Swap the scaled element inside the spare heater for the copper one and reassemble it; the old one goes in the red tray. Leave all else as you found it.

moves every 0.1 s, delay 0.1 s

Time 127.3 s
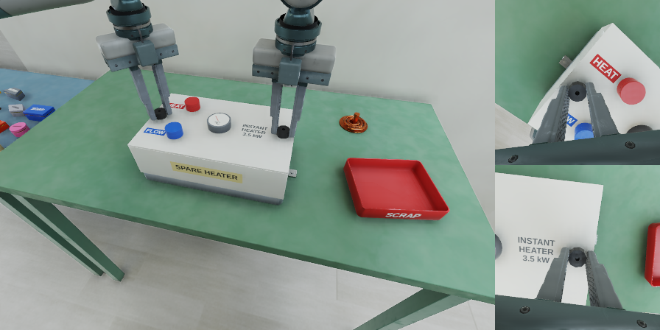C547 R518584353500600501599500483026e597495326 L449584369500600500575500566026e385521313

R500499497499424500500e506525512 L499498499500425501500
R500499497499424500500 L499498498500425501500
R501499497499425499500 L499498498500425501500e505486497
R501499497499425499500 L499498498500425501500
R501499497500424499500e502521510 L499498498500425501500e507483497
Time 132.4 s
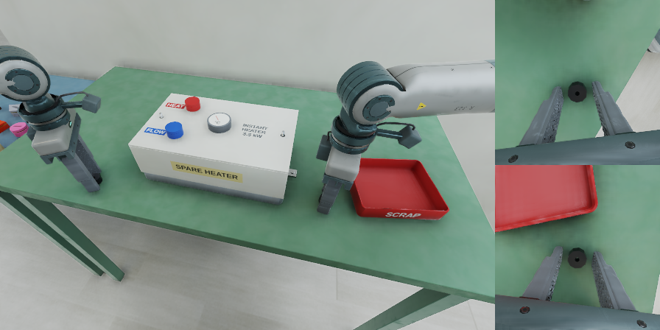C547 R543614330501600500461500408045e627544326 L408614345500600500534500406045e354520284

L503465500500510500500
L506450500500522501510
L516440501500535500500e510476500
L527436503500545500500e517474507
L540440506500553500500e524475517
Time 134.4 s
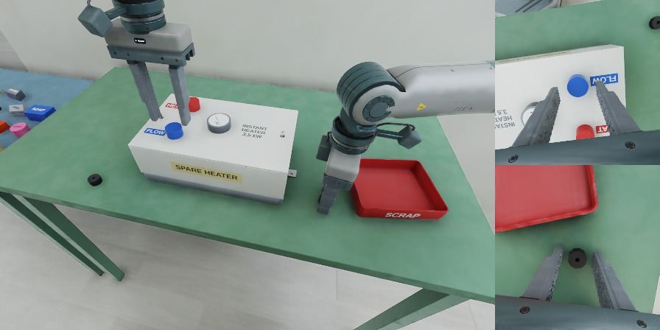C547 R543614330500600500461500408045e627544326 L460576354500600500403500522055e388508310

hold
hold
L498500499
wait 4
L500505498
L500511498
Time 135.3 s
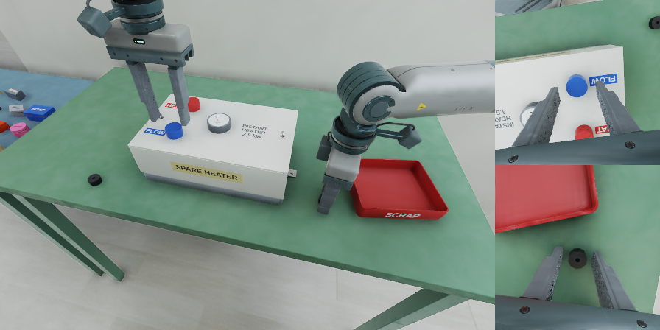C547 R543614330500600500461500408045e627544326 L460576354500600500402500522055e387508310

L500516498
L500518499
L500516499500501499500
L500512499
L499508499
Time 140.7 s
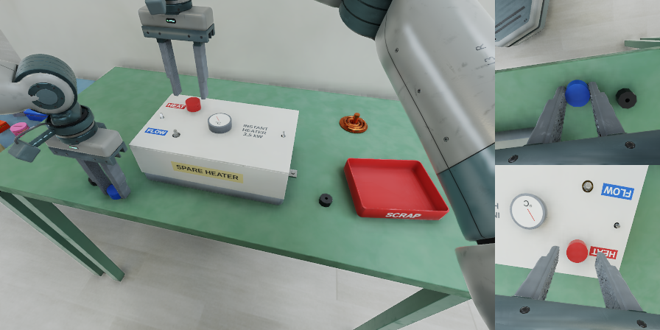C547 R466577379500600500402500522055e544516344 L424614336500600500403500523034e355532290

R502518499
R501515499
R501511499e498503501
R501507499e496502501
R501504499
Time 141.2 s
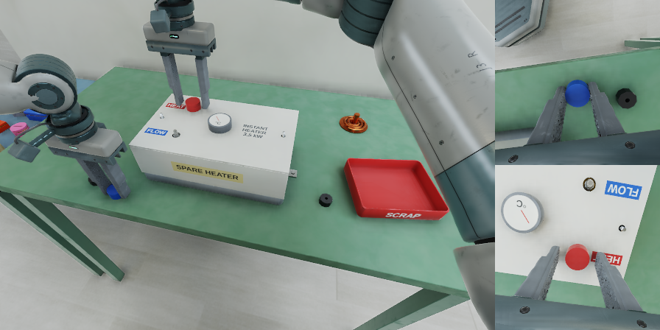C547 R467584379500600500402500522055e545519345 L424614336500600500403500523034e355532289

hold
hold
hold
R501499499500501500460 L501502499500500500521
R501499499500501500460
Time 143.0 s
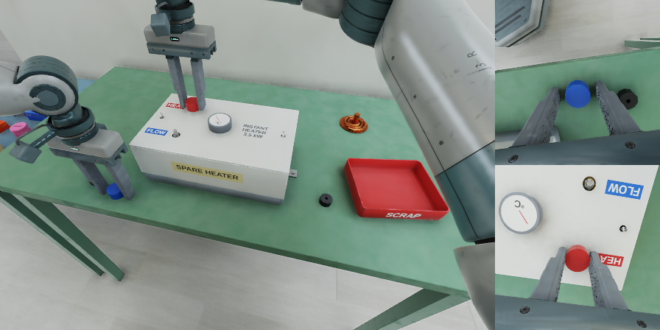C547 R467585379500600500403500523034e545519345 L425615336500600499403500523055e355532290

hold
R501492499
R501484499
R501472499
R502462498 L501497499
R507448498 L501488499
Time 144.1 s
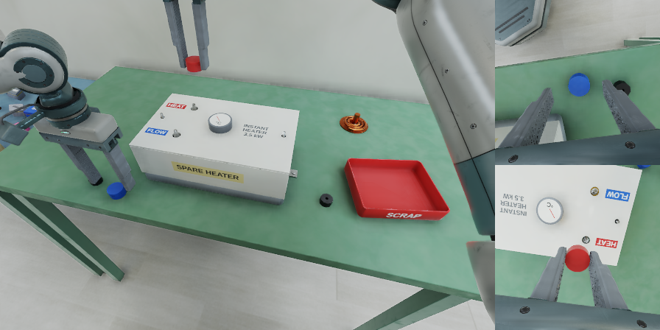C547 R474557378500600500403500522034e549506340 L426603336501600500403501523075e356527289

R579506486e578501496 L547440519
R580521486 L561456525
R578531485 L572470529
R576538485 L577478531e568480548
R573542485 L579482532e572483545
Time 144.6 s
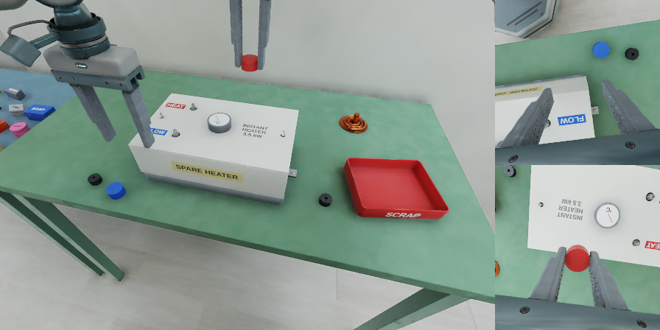C547 R504558373500600501403500523034e580505338 L444580345500600499403500523075e372512300

R571545485 L579484531501500500500
R568548486 L575487530
R565551487e560534481 L568492527
R560557488e554535480 L551500521
R555561488 L533508514
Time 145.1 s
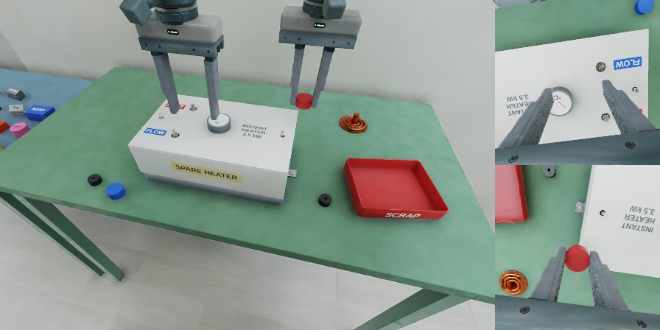C547 R533577367500600500403500523034e609518332 L475574358499600499403500523075e401506316

R546566489 L515508507
R535567491 L505505502
R523561494
R512551496e509524498
R505536498
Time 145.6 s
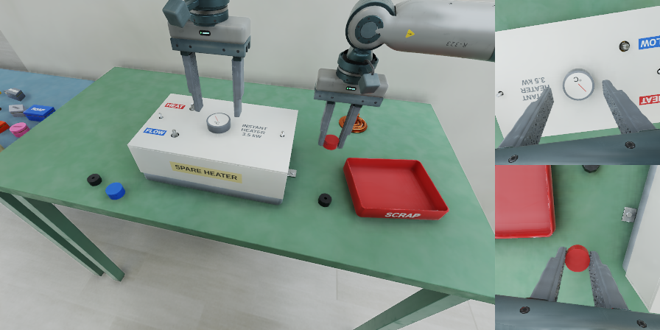C547 R551604364500600500403500523034e626534325 L484576362500600500403500523075e409508320

R501523498
R500512499
hold
hold
hold
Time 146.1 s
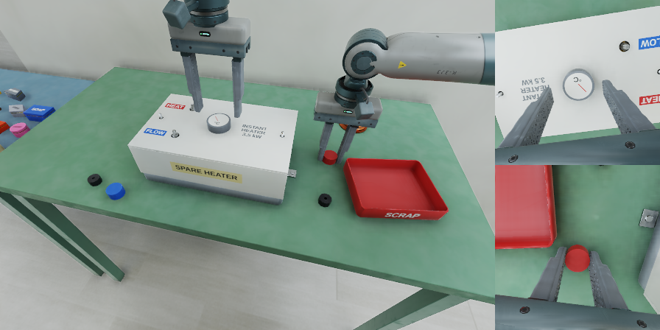C547 R553614364500600500403500523034e627538325 L484576362500600500403500523075e409508320

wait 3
L498499499
hold
R499501499
hold
hold
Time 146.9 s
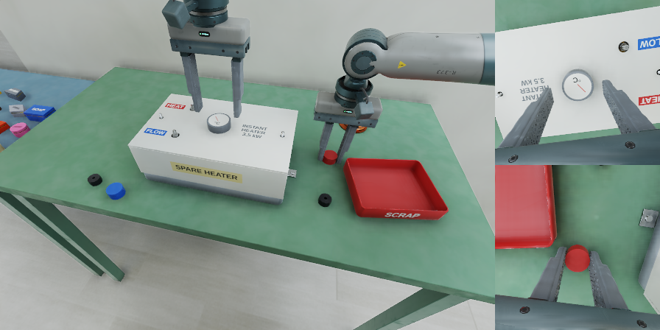C547 R553614364500600500403500523034e627538325 L483576362500600500403500523075e409508320

L498505499
L498511499
L498517499
L499519499e499509504
L499516499e500507503
L500512499
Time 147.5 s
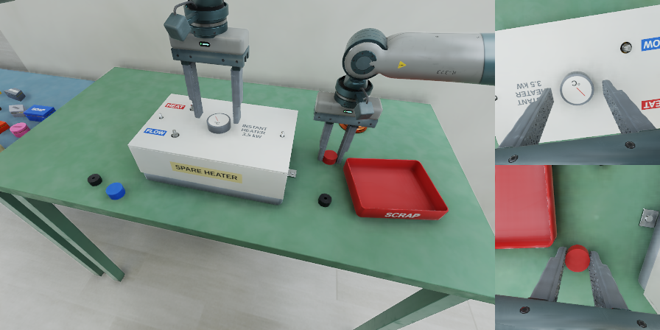C547 R553614364500600500403500523034e627538325 L483581362500600500403500523075e408510321

L499508499
hold
hold
hold
R499501499501500500521 L500499499500500500460
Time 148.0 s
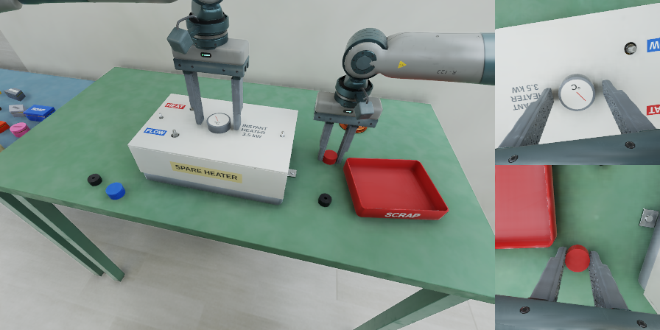C547 R553614364500600500403500523034e627538325 L483585362500600500403500523075e408511321

L500499499500500500460
L500499499500500500460
R499498499500500500500 L499499499500500500490
L499499498500500500490
L499499498500500500490
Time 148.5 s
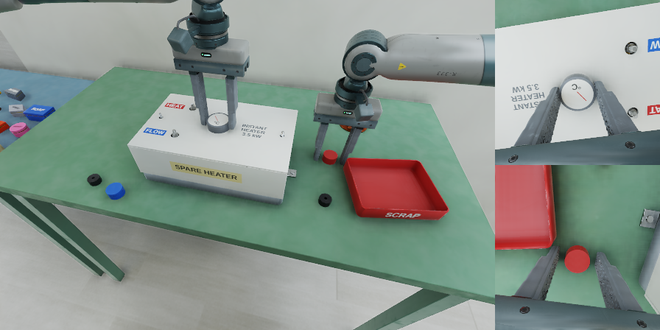C547 R552615363500600500403500522055e627538324 L483585362500600500403500523052e408511321

hold
hold
hold
L499499499
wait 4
R498499499
hold
hold
R498499499
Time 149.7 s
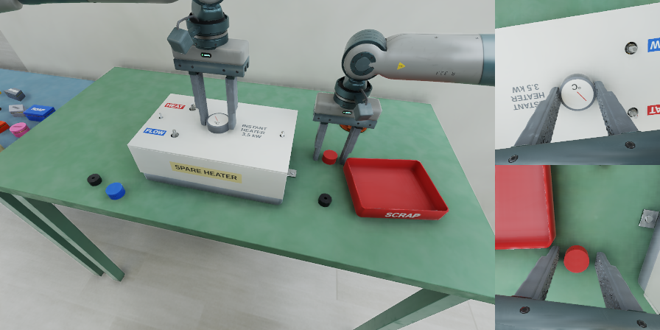C547 R552615364500600500403500522055e627538325 L483585362500600500403500523052e408511321

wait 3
L499493499
L499485499
L499473499
L500461498
L500445498e506476490
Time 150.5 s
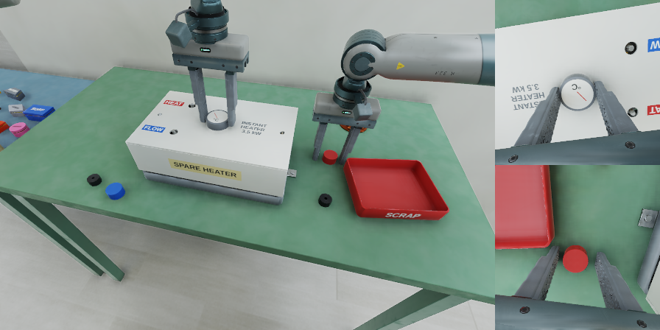C547 R552615363500600500403500522055e627538325 L483582361500600499403500523052e409510320

R500497499 L499435499e508472488
R500489499 L496438500e507474488
R499480499500504500500 L489449501e502480489
R495474500500522500500 L472466507e489490490
R489473502500543500500 L454478512e475499490
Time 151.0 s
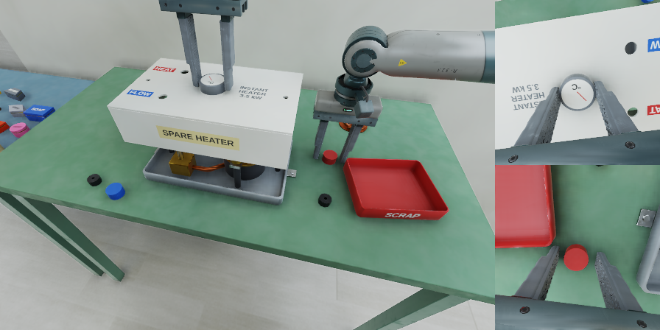C547 R552612363500600500403500523055e627537324 L482560362500600499403500523052e411500316

R481474503500559500500 L437487518e465506490
R475475505500566499500 L428492520e461510489
R471476505500569499500 L424495521e461512488
R469475506500570500500 L423496521e465512489
R466475506501571500500 L422496522e467513489
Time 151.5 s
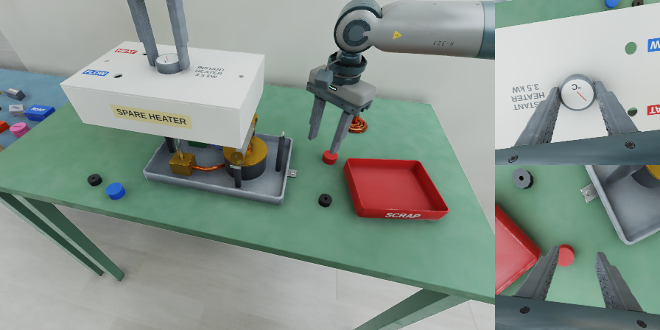C547 R545602365500600500446501584055e621530328 L459554369500600499403501523052e397501311

R464474507501573500490 L421497522e471513490
R463475507500573500500 L420497522e475514492
R463475508500574500500 L419498522e479513493
R463476508501574500500 L419498522e484512495
R462476508501574500500 L420499522e490511499
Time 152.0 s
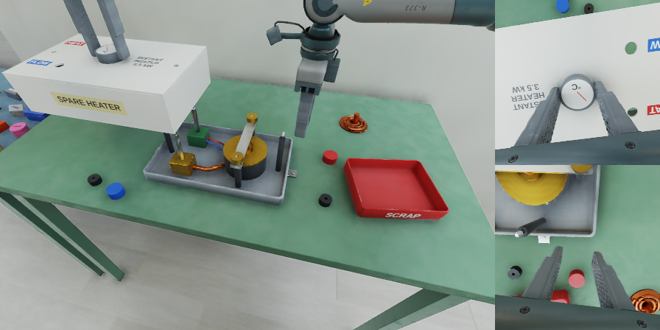C547 R531592369500600499544501590045e608519333 L426554379501600499403501523052e385506307

R462477508501574500500 L425504521e494514502
R462478507501574500500 L432512519e496516504
R463480508501574500500 L445532516e492525505
R464482508501573500500 L457551512501499501500e486531504
R467486507501573500500 L472566508e483536503
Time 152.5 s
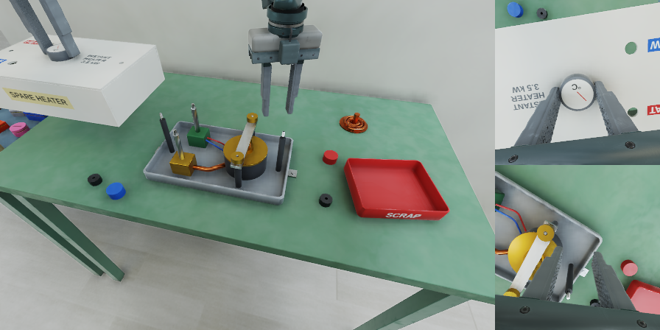C547 R515583372500600500600500506045e591507335 L396558387501600499403501523052e380512306

R470490506501574500500 L483573505e483538502
R477497504501574501500 L492566502e488534504
R484504503501574501500e472482496 L497554499e491528503
R491508502501574501500e477484495 L501536498e496520503
R496509501500572500500e479484494 L502523498e499514503
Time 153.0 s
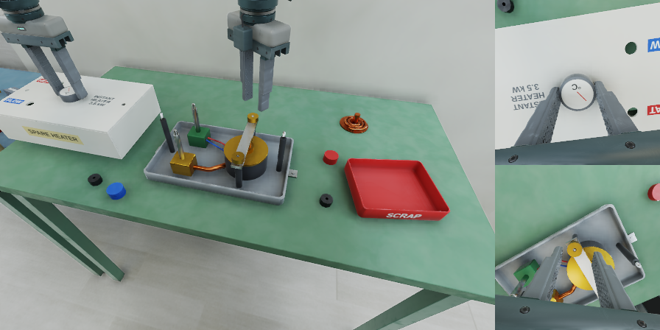C547 R503580375500600500554500416045e578498334 L388586390500600500403500522052e373526306

R500507499500555500500 L502511499e502509504
R501503499500532500500 Le503506504
hold
hold
hold
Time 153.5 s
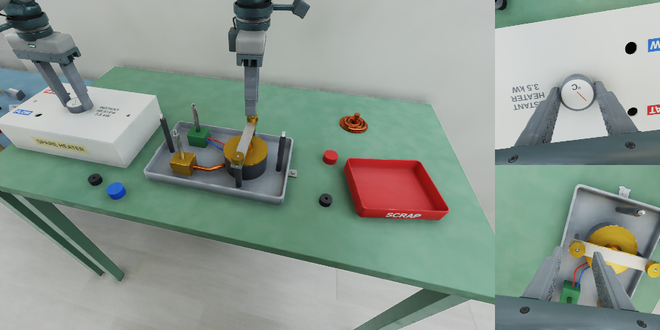C547 R502583376500600500488500401045e572493332 L388592390500600500403500522052e371529306

R501500499
R501502499
R502507499
R503513499
R503517499
R502518500
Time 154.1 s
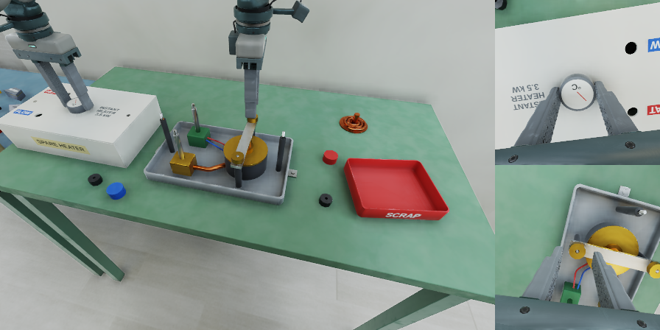C547 R502585376500600500488500401045e572494333 L388592390500600500403500522052e371529306

R502516499
R501512499
hold
R501503499500500500460 L501502499500500500523
R501500499500500500460
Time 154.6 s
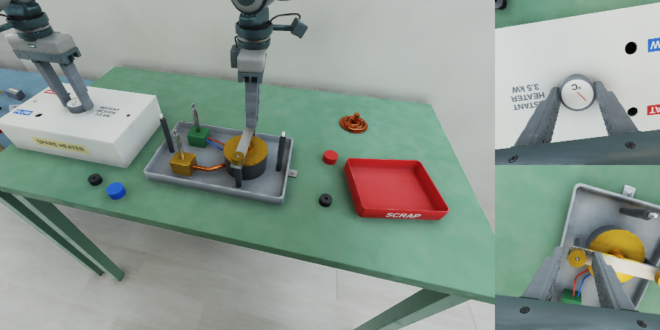C547 R502591376500600500488500401045e572496334 L388592390500600500403500522052e371529306

R501500499500500500460
R501499499501500500490
R501499499500491500490 L501497498
R501499499500468500490 L501493498
R501499499500444500500 L501487499
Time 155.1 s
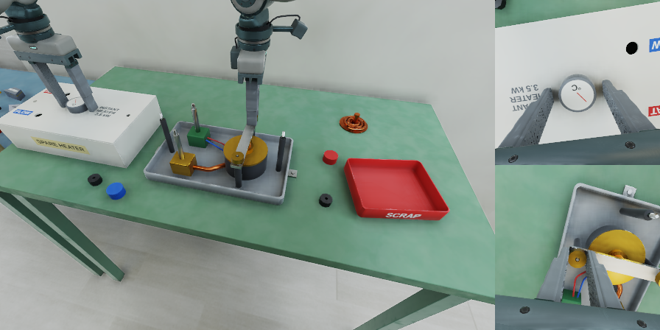C547 R502592375500600500489500401026e572496334 L388593390500600500403500522075e371530306

R501499499500429501500 L501481499
R501499499500424501500 L502478499
R501499499500422501500 L502479498
R501499499500421500500e507523510 L501483498
R501499499499421500500
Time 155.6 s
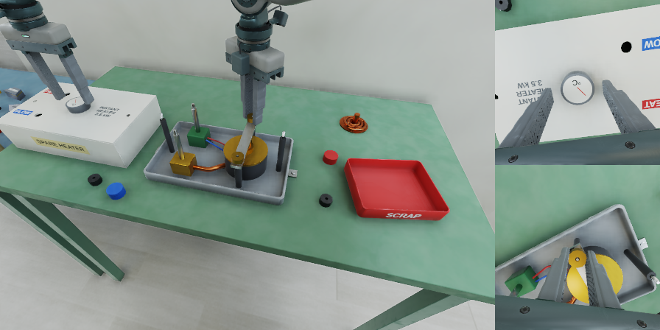C547 R502592375500600500573500432025e577505338 L388587390500600500403500522075e372527306

R501499499499422500500 L500494499
R501499499499423500500
R501499499499424500500e503520508
R501499499499425500500
R501499499500425500500
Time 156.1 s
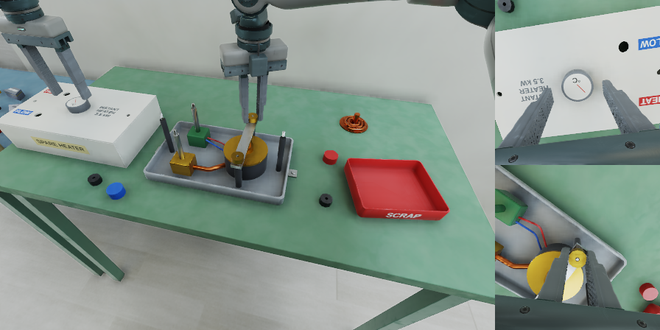C547 R502591375500600500594500535025e580513341 L388584390500600500403500522075e373526306

R501499499500425500500
R501499499500425500500e501516505
R501499499500425500500
R501499499499425500500
R501499499499425500500
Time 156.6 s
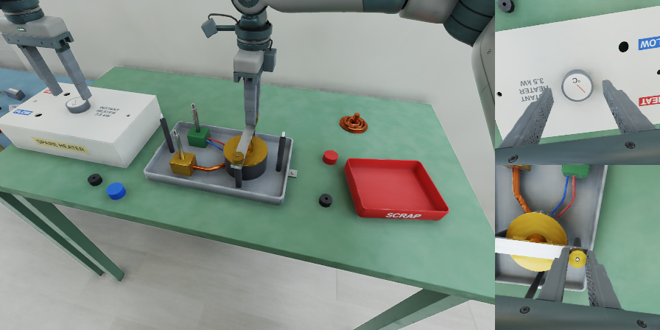C547 R502591375500600500514500599025e581519343 L388584390500600500403500522075e373526306

R501499499499425500500e500514504
R501499499499425500500 Le504498503
R501499499500425500500
R501499499500425500500
R501499499500425500500
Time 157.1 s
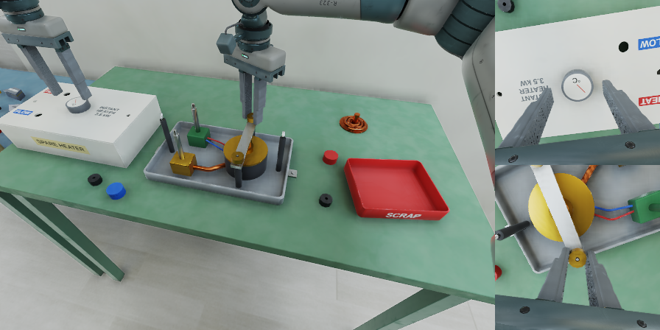C547 R502592375500600500420500560025e582525345 L388584390500600500403500522075e373525306

R501499499500425500500
R501499499500425500500e498511503
R501499500500425500500
R501499500500425499500
R501499500500436499500
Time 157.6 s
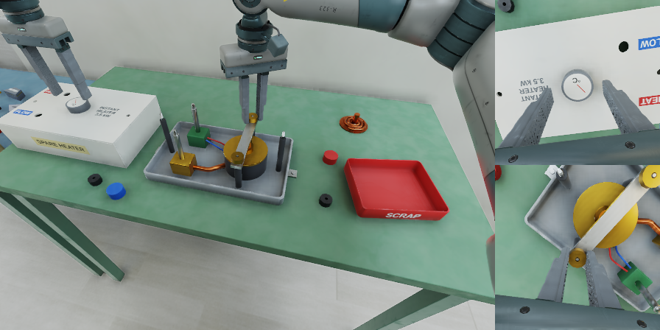C547 R502591375500600500409500459025e582530346 L388584390500600500403500522075e373525306

R501499499500458499500
hold
R501499499500493500500
hold
hold
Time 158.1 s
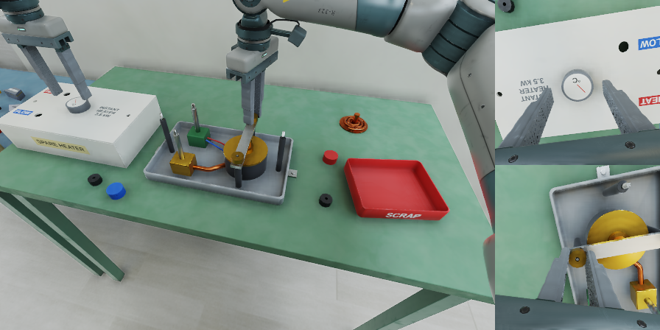C547 R502591375500600500446500416025e582532346 L388584390500600500403500522075e373525306

hold
hold
hold
L502498498
R502499499 L503498498
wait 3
R502499499500500500513
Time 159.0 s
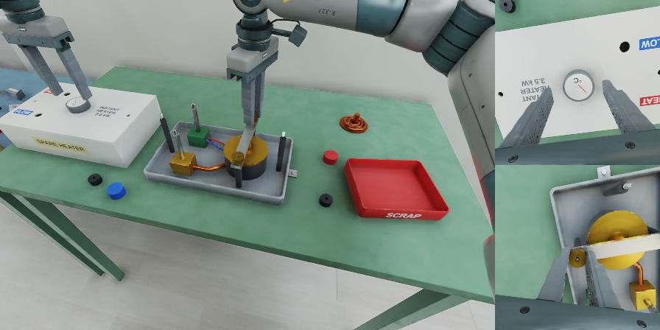C547 R503591375500600500447500415025e583532346 L388584390500600500403500522075e373525306

hold
hold
hold
R501499499500511500500
R501499499500533500500e498493499
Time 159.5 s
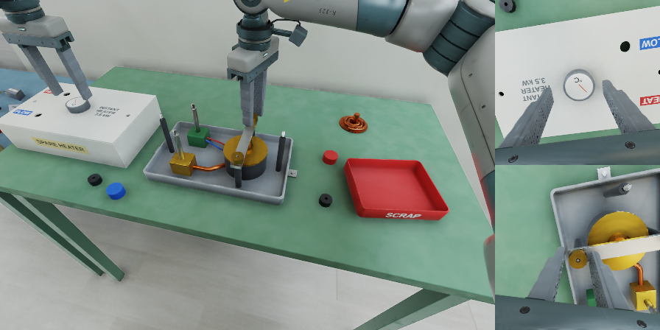C547 R503591375500600500447500415038e583532346 L388584390500600500403500522075e373525306

R501499499500555500500
R501499499500568500500
R501499499500573500500
R501499499500574500500
R501499499500575500500e498490498
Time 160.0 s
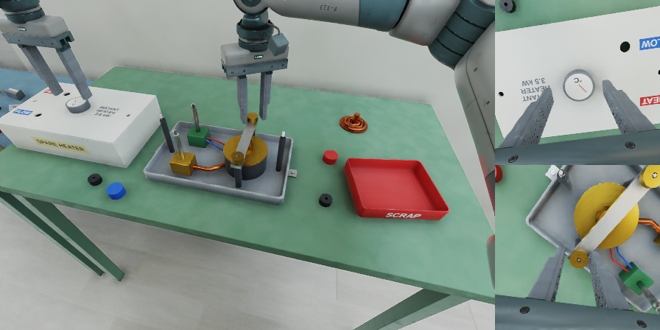C547 R503591375500600500402500480038e583529346 L388584390500600500403500522075e373525306

R501499499501575500500
R501499499501575500500
R500499499500575500500
R500499499500575500500e498489497
R501499499500575500500
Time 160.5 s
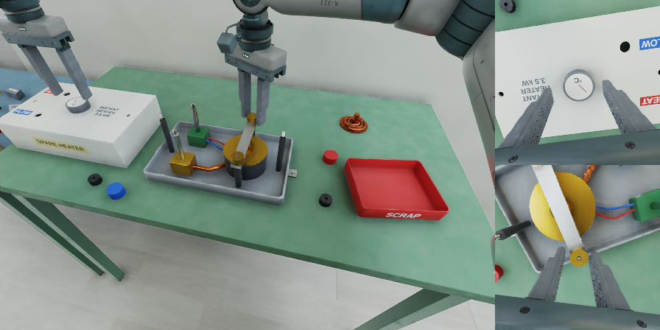C547 R503591375500600500435500576038e582524345 L388584390500600500403500522075e373525306

R501499499501575500500
R501499498500575500500
R501499499501575500500e497487496
R501499499500575500500
R501499499501575500500
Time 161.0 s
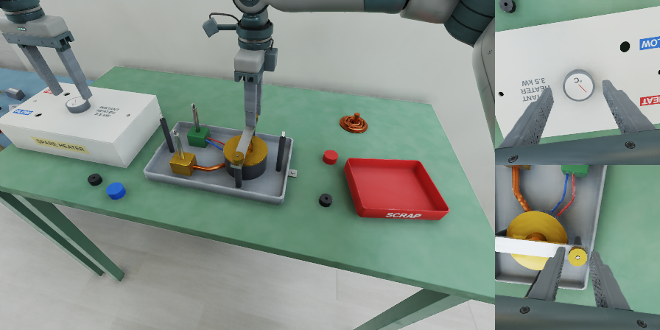C547 R503591375501600500536500593038e581519343 L388584390500600500403500522075e373525306

R501499499501575500500e496484495
R501499499501575500500
R501498499501575500500
R500499499500575501500
R500499499500575501500e493483494
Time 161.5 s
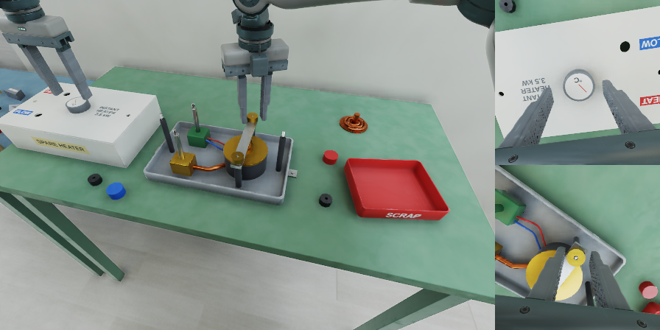C547 R503591375500600500599500513038e580512341 L388584390500600500403500522075e373525306

R501499499500577500500
R501499500500578500500
R501499499500578500500
R501499499500578500500
R501499499500579500500
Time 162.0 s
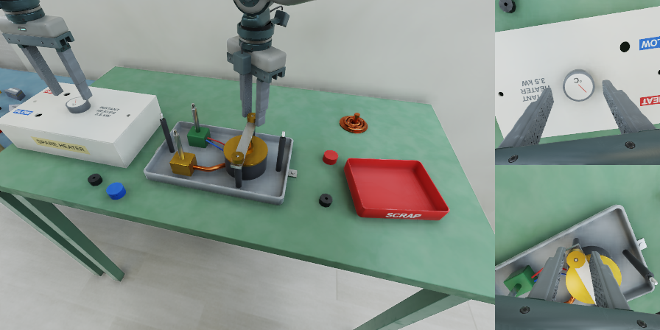C547 R503591375499600500557500418038e577504338 L388584390500600500403500522075e373525306

R501499499500568499500
R501499499500544500500
hold
R502499500500507500500
hold
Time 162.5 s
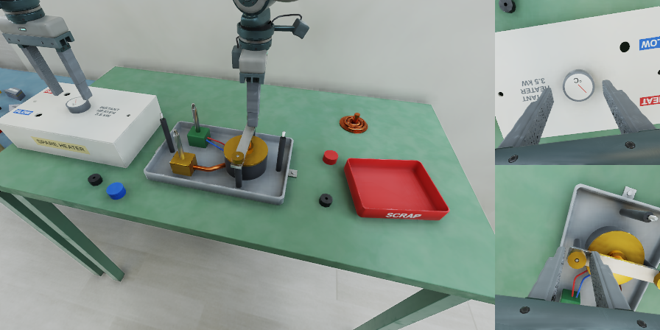C547 R503591375500600500488500401038e574498335 L388584390500600500403500522075e373525306

R501499499
hold
R500499499501499500462
hold
R501499499
R501499499500500500500
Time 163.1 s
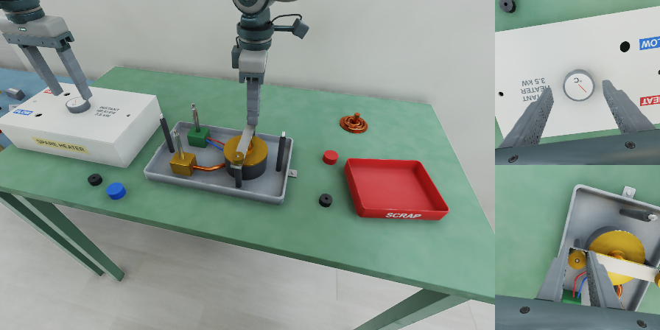C547 R503591375500600500488500401026e574497335 L388584390500600500403500522075e373525306

R501499499500498500500
R501499499500478500500e501507504
R501499499500453500500
R501499499500434500500
R501499498500425500500
R501499498500422500500
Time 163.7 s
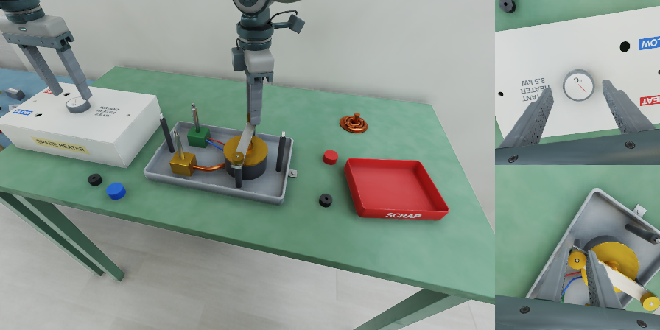C547 R503591375500600500528500404026e576500336 L388584390500600500403500522075e373525306

R501499497500421500500e508523510
R501499497499422500500
R501499497499423500500
R502499496499425500500
R502499496499425500500e504520507
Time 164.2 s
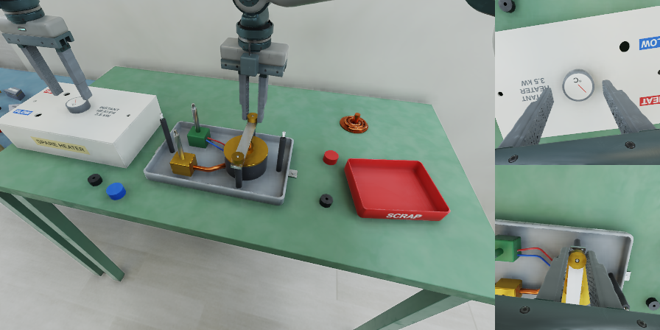C547 R503591376500600501598500482026e579509339 L388584390500600500403500522075e373525306

R503499496499425500500e503519507
R504499496499425500500e502519507
R504499496499425499500e502518506
R504499497499425499500e501518506
R505499497499425499500e500517506
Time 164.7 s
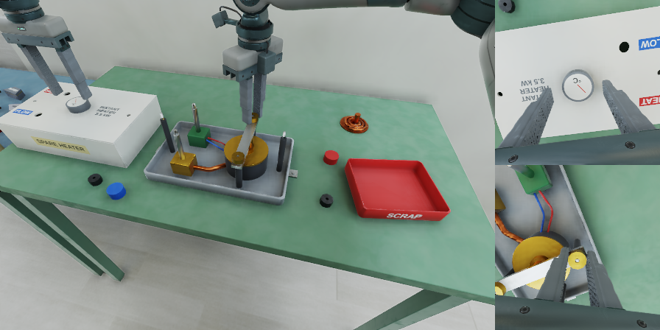C547 R502591375499600500563500578026e582516342 L388584390500600500403500522075e373525306

R505499497500425499500e499516506
R505499498500425499500e500516505
R506499498500425499500e499515505
R506499499500425499500e500514504
R505499500500425499500
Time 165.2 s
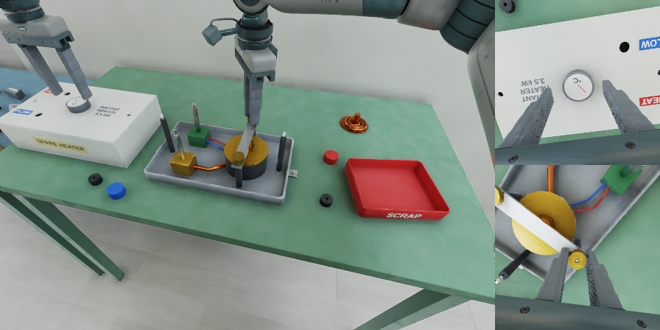C547 R502591375499600500461500592026e583522344 L388584390500600500403500522075e373525306

R505499500500425499500
R505499500501425499500
R505498501501426499500
R504498501501426500500e498509503
R504497501501425500500
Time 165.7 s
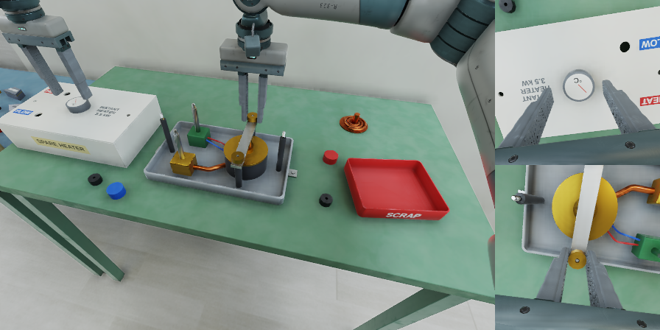C547 R503591375500600499401500510026e583528346 L388584390500600500403500522075e373525306

R503496501501425500500
R503496501501428500500
R502496501501447500500
R502496501501470500500
hold
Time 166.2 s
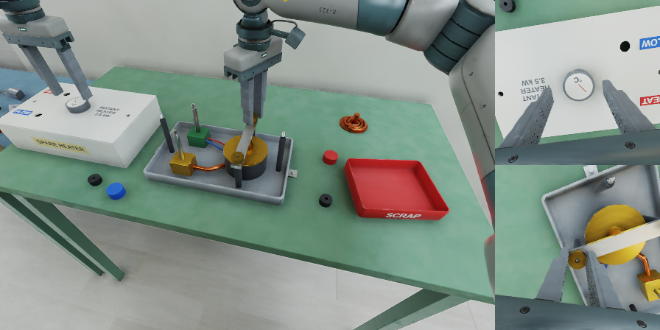C547 R503591375500600500438500421026e583532346 L388584390500600500403500522075e373525306

hold
R501496500
hold
R501496500501500500512
hold
